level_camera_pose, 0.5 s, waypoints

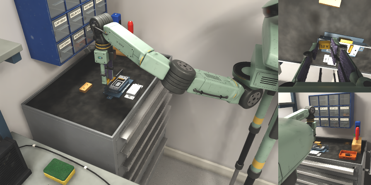R -145 640 930, -1 100 -3, 26 3 96, 33. Base. Camera 734, 0 61 79, 100 0 0
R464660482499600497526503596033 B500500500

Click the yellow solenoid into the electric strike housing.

R475667495500600499542501591000
